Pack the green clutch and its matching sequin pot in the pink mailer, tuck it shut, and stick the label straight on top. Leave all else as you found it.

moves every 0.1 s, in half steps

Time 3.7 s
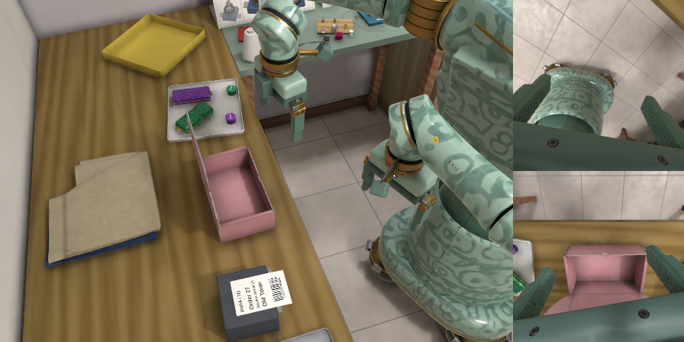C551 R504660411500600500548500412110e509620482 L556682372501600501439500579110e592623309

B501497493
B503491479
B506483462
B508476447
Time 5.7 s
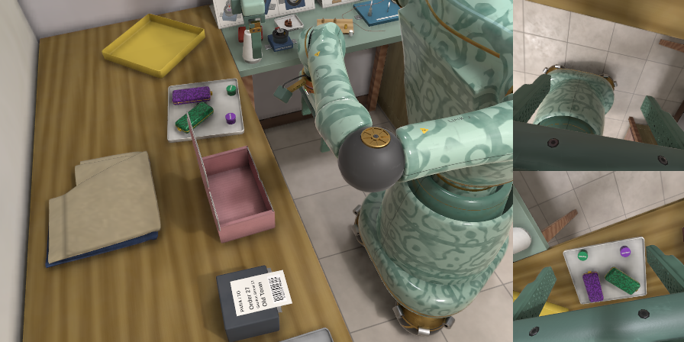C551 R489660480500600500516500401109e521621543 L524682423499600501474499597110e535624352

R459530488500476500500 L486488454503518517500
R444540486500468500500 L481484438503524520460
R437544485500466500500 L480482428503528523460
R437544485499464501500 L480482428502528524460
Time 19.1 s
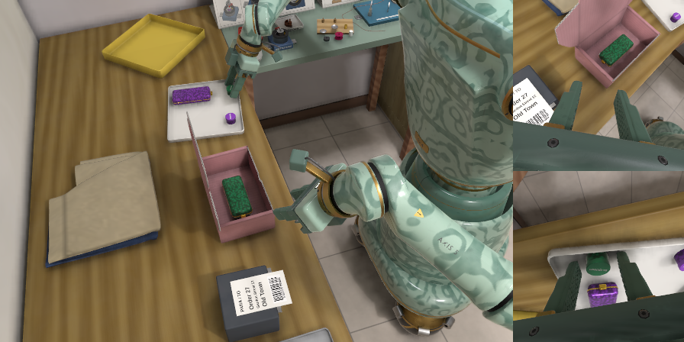C551 R471707493459591488529500404044e538642554 L506665363448574542562500578040e592641299

R501498499500500500496
hold
R501500501500500500496
hold
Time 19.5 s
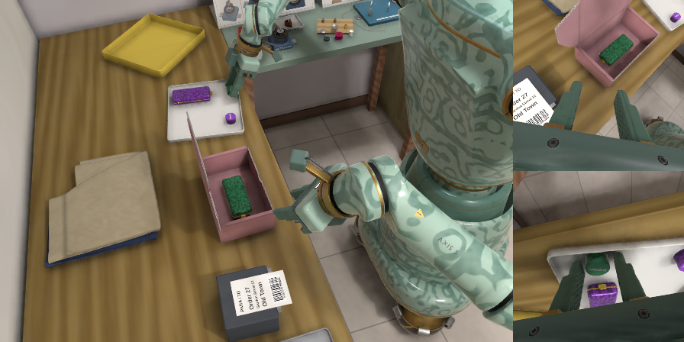C551 R471707493459591488529500404036e538642554 L506665363448574542562500578040e592641299

R500498500500500500496
hold
R501498499500500500496
hold
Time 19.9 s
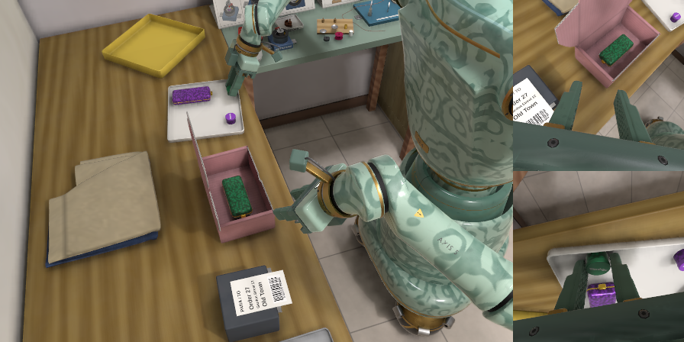C551 R471707493460591488529500404028e538642554 L506665363448574542562500578040e592641299

R500500500500500500496
hold
R501498501500500500496
hold
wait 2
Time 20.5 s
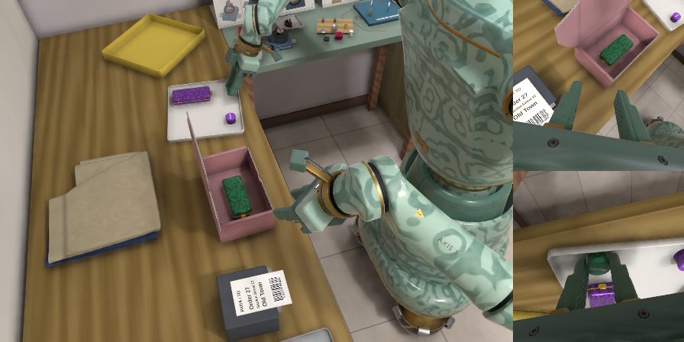C551 R471707493460591488529500404026e538642554 L506665363448574542562500578040e592641299

R500478500
R501454493
R502440466
R502442436
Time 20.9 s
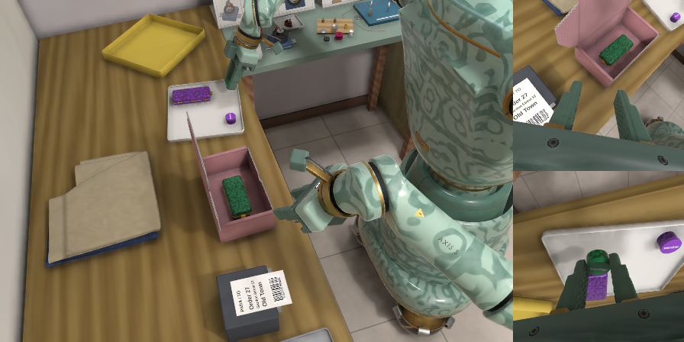C551 R471698488460591488529500404026e537641554 L506665363448574542562500578040e592641299

R502460411
R501478397
R502484390
R502480390500500503500
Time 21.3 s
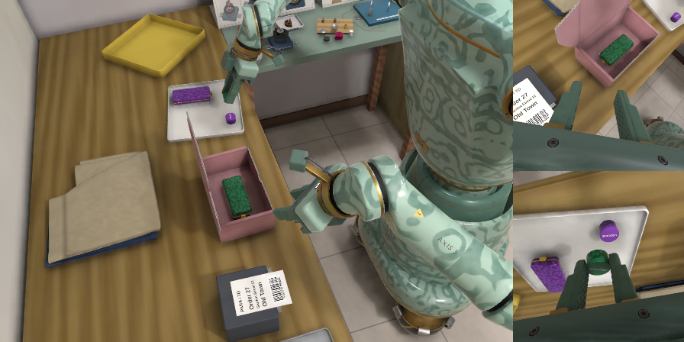C551 R471693467460591488529500404026e524650541 L506665363448574542562500578040e592641299

R501474391
R501474391
R504476391
R505480389
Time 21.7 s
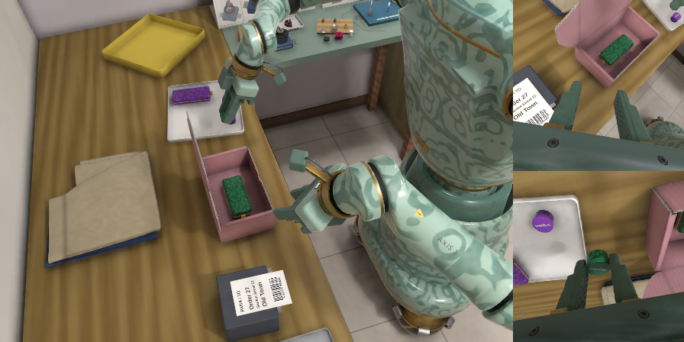C551 R471688443459591488529500404026e512654521 L506665363448574542562500578040e592641299

R502484390
R502488390
R502492390
R505496389
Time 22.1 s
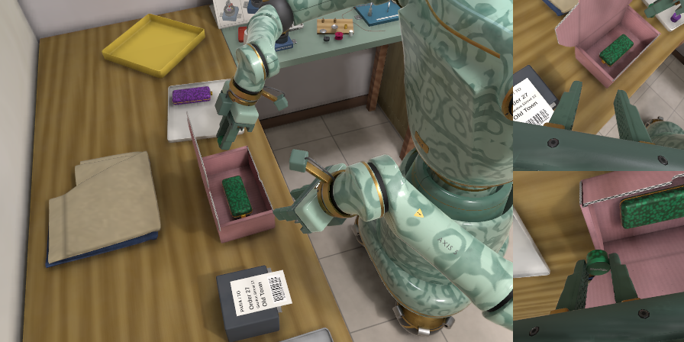C551 R471686420460591489529501404026e505653498 L506665362448574542562500578040e591641299

R504500391
R503502398
R502502419
R503502445
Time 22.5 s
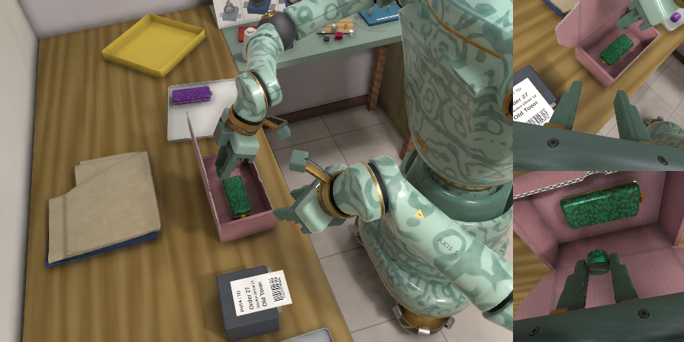C551 R472687401460591489529501404026e504652478 L506665362448574542562500578040e592641299

R501502473
hold
hold
hold
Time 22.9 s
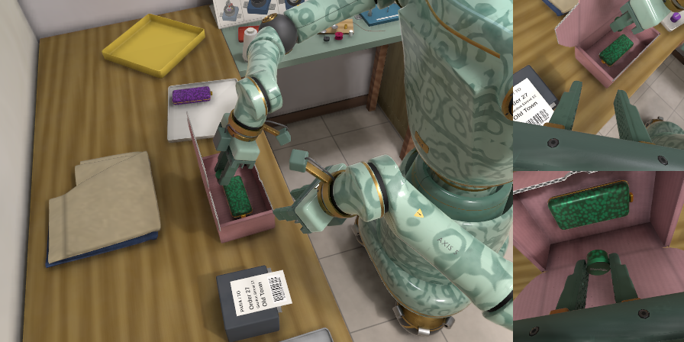C551 R471687398459591488529500404026e505652475 L506665362448574542562500578040e592641299

hold
hold
R494514497
R487530493
R484550493
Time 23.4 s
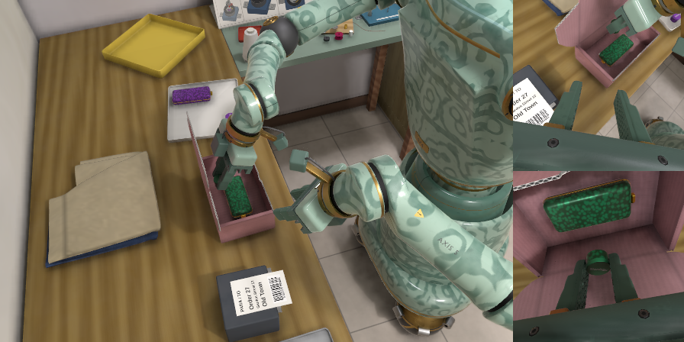C551 R470692398460591488529500404026e506653474 L506665362448574542562500578040e592641299

R489560495
R493562496
R494556497
R497540500
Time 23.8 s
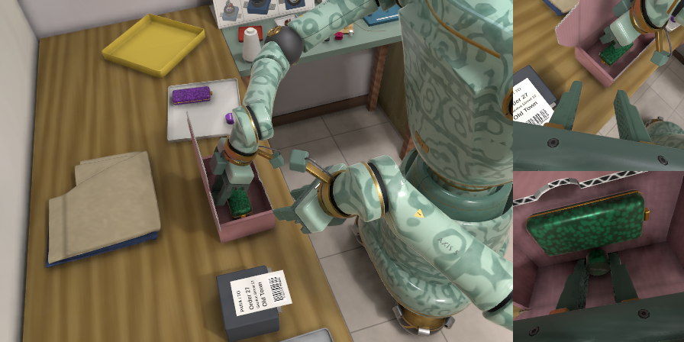C551 R468704397460591488529500404026e508659473 L506665362448574542562500578040e592641299

R500526500500500500518
R500512500
hold
R501500501
R501500501
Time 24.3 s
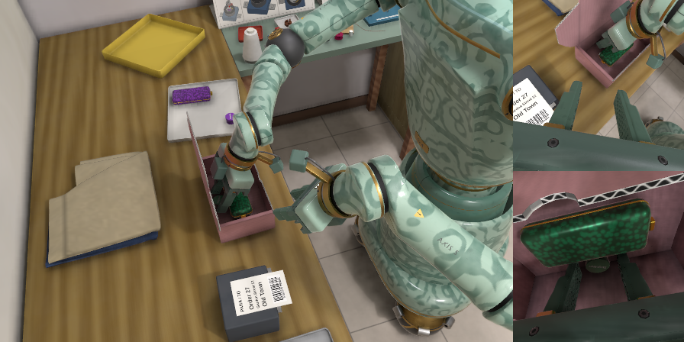C551 R468707397460591488529500404044e509660473 L506665362448574542562500578040e592641299

hold
hold
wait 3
R510478504
R520454508
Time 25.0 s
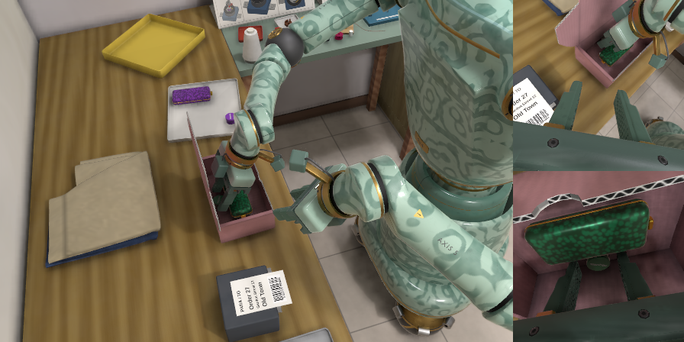C551 R469704397459591488529501404044e509660473 L506665362448574542562500578040e592641299

R534432510499492499500
R544422511500480500500
R543428513500470500500
R537442513501464499496
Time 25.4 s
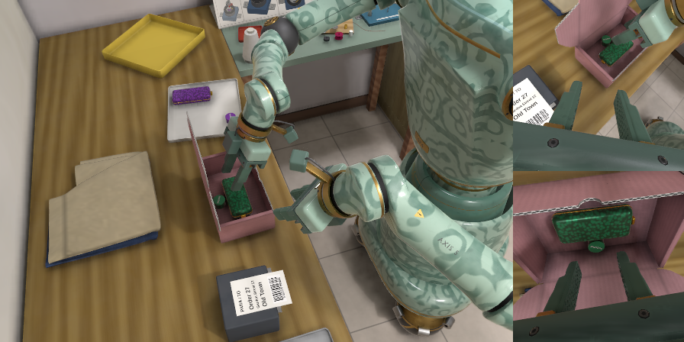C551 R477690400462591481543500410043e506656479 L506665362448574542562500578040e592641299

R522452518501462499500
R505458527503460500500
R491464538501460499500
R483466544500460500500
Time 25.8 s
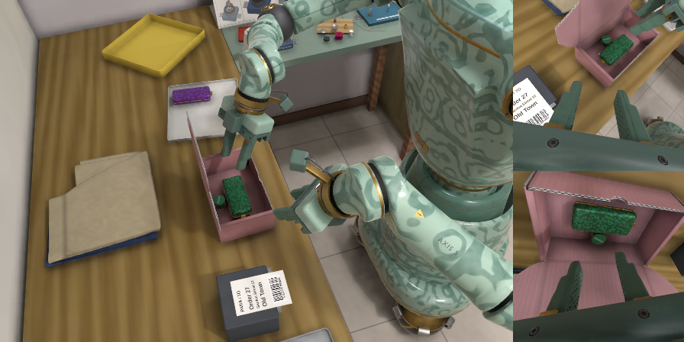C551 R477681406469591472567500426040e504653488 L506665362448574542562500578040e592641299

R479468546500460500500
R477468545501462499500 L499498501
R477468545503462500500 L487498502497506497500
R477468547501460501500 L473496502493514496500
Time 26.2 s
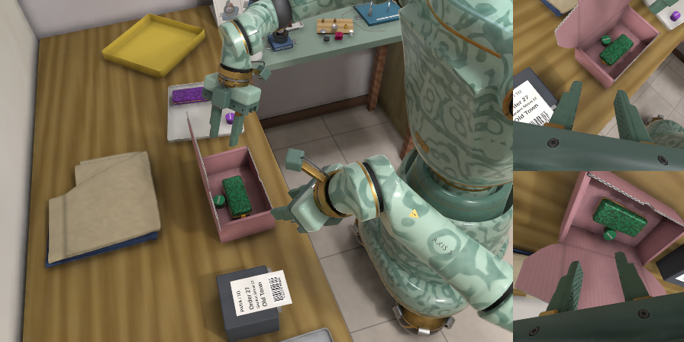C551 R473675415478591465585500448040e504651498 L504665363450575542565500576040e590641299

R477470547500460500500 L458494504490524493500
R477468547500462500500 L446492504487530490500
R477468547503462500500 L441492505484532491500
R477468547503462500500 L438490505484534491500
